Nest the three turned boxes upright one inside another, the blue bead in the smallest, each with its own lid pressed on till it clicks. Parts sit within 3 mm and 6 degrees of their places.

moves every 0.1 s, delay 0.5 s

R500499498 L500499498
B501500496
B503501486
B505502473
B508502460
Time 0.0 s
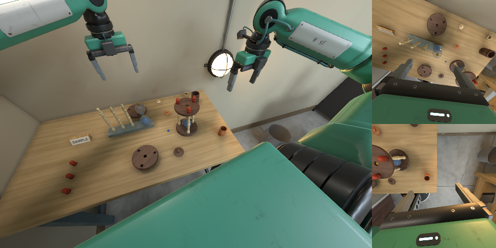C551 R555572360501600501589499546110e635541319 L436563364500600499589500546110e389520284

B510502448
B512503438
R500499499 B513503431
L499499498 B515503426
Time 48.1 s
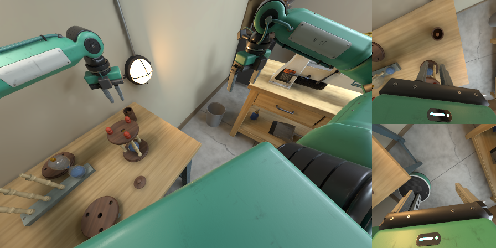C551 R555572360500600500589499546110e635542319 L426586352500600501593500537030e372537276

L518499448e491495487
L519505448e493499490
L518510450e494501492
L517518452e495504495
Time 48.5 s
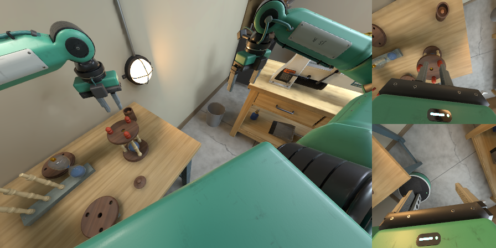C551 R555572360500600500589499546110e635542319 L434580331499600501593500537030e366533268

L516525456
L513535462
L510542470
L507548478
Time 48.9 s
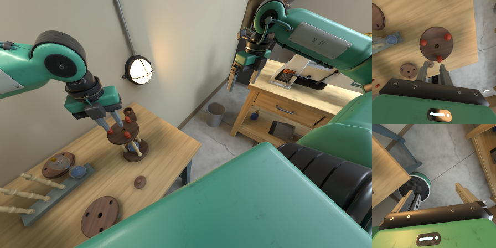C551 R555572361500600500589499546110e635542319 L441580310499600501593500537030e362530262

L505550484
L504551489
L502550493
L501544496e500528504
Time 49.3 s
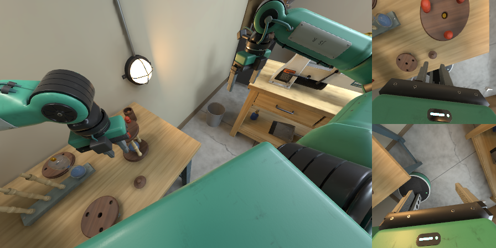C551 R555572361500600500589499546110e635542319 L448590292499600501593500537030e361533262

Re499499501 L500535497e501521502
L500523498e500514501
L500513498
L500506499
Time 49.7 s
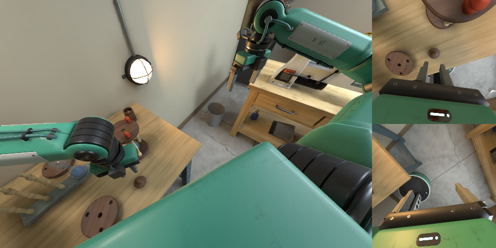C551 R555572361501600500589499546110e635541319 L451612285500600500593500537030e361546265

hold
hold
hold
hold
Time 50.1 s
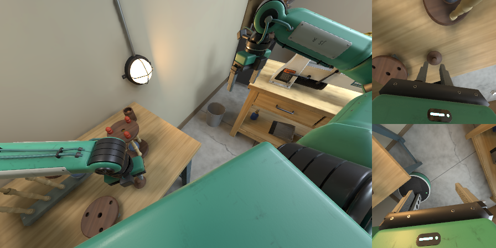C551 R555572361501600500589499546110e635542319 L451627284500600500593500537030e362556267

hold
L499499499
hold
hold
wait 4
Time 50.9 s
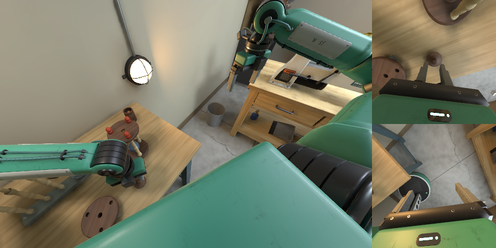C551 R555572361501600500589499546110e635542319 L451629284500600500593500537030e362557267

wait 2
L500505499
L500511500
L500514500
L500513500
L499509499
L499506498
hold
L500500499
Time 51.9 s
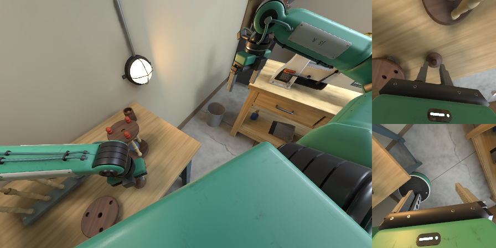C551 R555572361501600500589499546110e635542319 L451631284500600500593500537030e362559267

hold
L500499499500500499470
hold
hold
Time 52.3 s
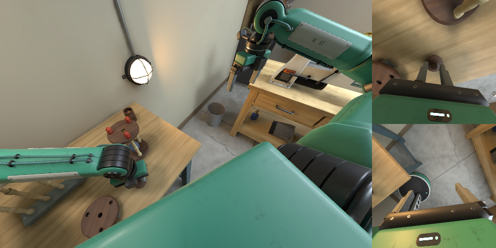C551 R555572361501600500589499546110e635542319 L451636285500600500593500537030e362562267

hold
hold
hold
L500490499
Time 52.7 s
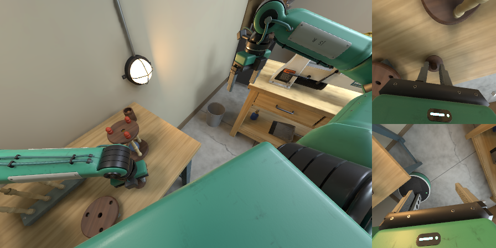C551 R555572361500600500589499546110e635542319 L451636285500600500593500537017e362562267

L501479500
L503468501
Re499499501 L506461504e505473507
L511456509e509468511
L516454515
L520456522
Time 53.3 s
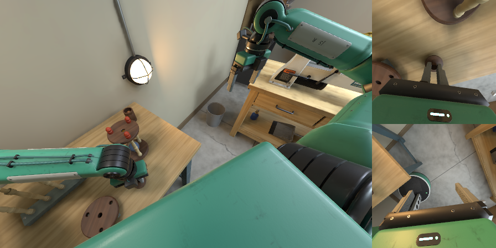C551 R555572361501600500589499546110e635542319 L451634285501600500593500537015e362561266

L522461529
L522469536
L520477542
L515484547
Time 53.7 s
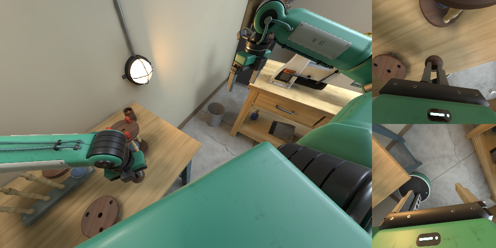C551 R555572361501600500589499546110e635542319 L454619287500600500593500537015e364550269

L509490550501500500500
L501496552
L494501552e514503511
L486504551e510504508
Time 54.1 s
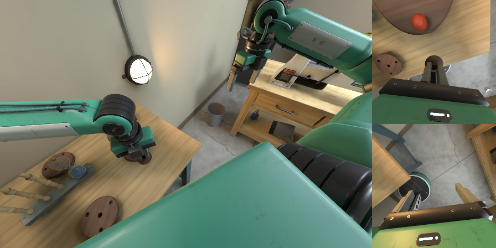C551 R555572361501600500589499546110e635542319 L463602300500600499593500537015e373541278

L479505549
L473506546
L468507543
L463508540
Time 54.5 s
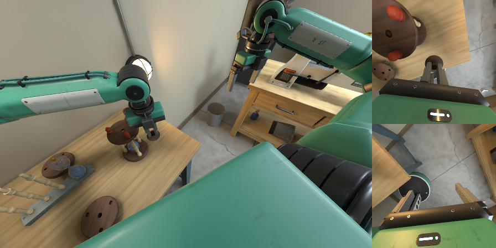C551 R555572360501600500589499546110e635541319 L467598321500600499593500537015e381540285

L460508537e499506500
L457507533501500501500e498504499
L455506530e497504498
L452507527
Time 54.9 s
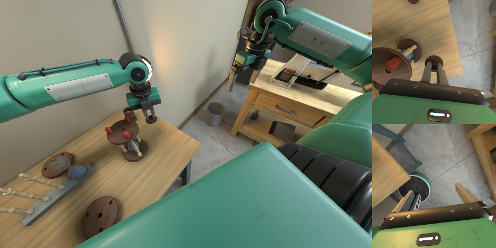C551 R555572360501600500589499546110e635541319 L459599342501600499593500537015e384542287

L452508523
L459509518
L468509512
L480509506
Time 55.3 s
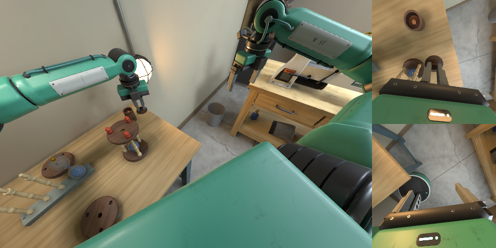C551 R555572360501600500589499546110e635541319 L444603359501600500593500537015e384545287

L490508502
L496504499
L499501498
hold
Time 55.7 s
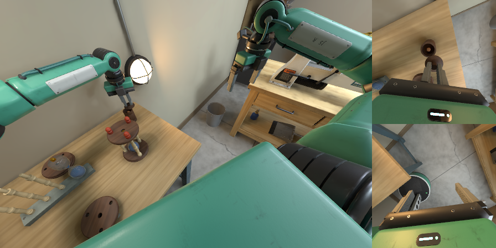C551 R555572360501600500589499546110e635542319 L425606369501600500593500537015e382548286

hold
L500499499
hold
hold
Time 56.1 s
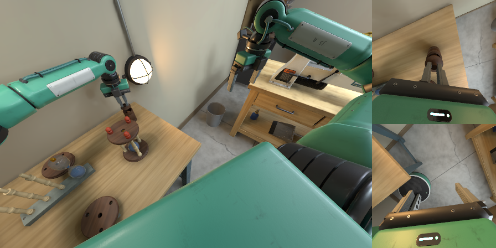C551 R555572360500600500589499546110e635542318 L419610371500600500593500537015e381550286

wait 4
L500503499
L500508500
L500510500
L499508499
L499506499
L499504498
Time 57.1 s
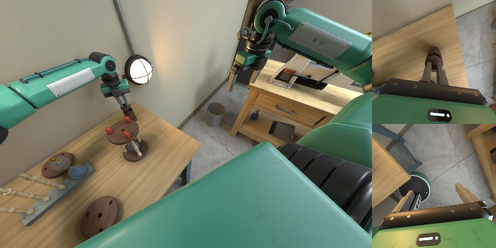C551 R555572360501600500589499546110e635542319 L419610371500600500593500537015e381550286

L500503498
L500502499
L500501499
hold
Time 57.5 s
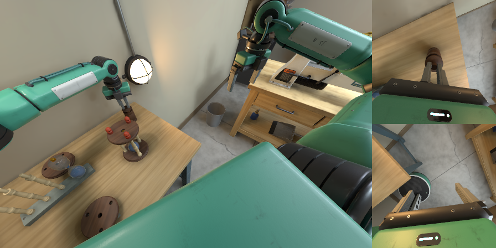C551 R555572360501600500589499546110e635542318 L419614372500600500593500537015e382553286

hold
L500503498e502501501
L500508498e503503503
L500510498e503504503
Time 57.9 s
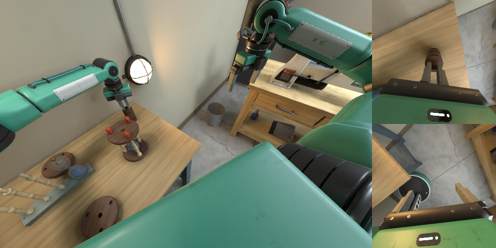C551 R555572360501600500589499546110e635542319 L419616372500600500593500537015e382554286

L500513498
hold
L499508499
L499500498
L500492498
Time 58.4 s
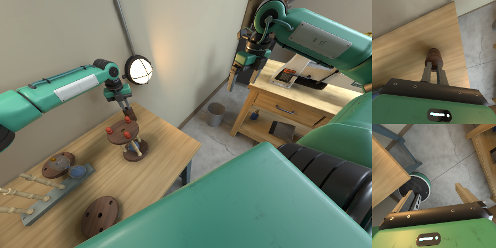C551 R555572360500600500589499546110e635542319 L419617372500600500593500537015e382553287

L500485498
L500480498
L500484498
L500490499
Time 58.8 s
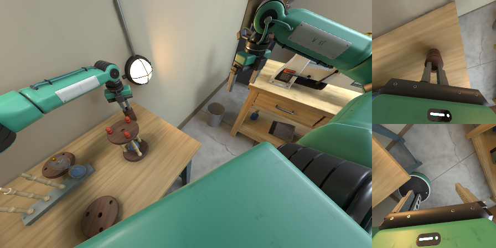C551 R555572361500600500589499546110e635542319 L419618372500600501593500537015e382554287

L500495499
L499497499
hold
hold
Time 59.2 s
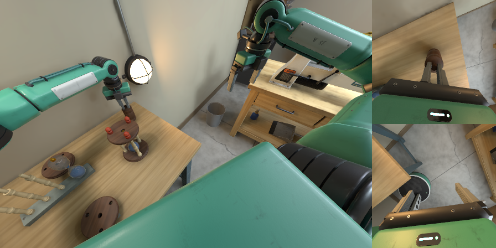C551 R555572360501600500589499546110e635542318 L419613371500600500593500537015e382552286

hold
L500506499
L500512499
L500515498
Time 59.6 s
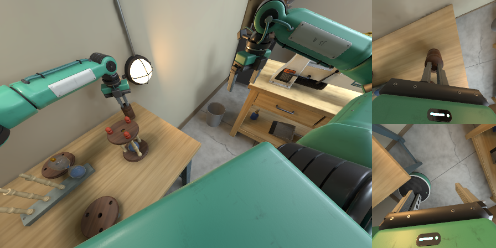C551 R555572360501600500589499546110e635542318 L419611372500600500593500537015e382551286

L499512498
L499508498
L500504499
hold
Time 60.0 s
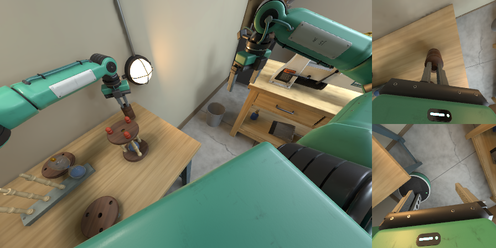C551 R555572360501600500589499546110e635542319 L419613372500600500593500537015e382551286

L500500498500500500525
hold
hold
hold
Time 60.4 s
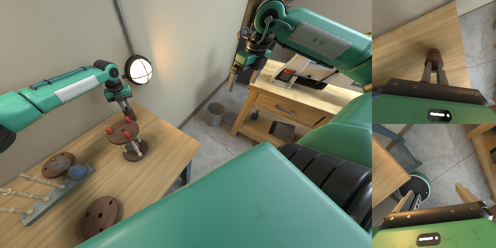C551 R555572360501600500589499546110e635542319 L419618372500600500593500537015e382554286

L500497499
L500489499e503492502
L500479499500500500540
L499466498500500500540
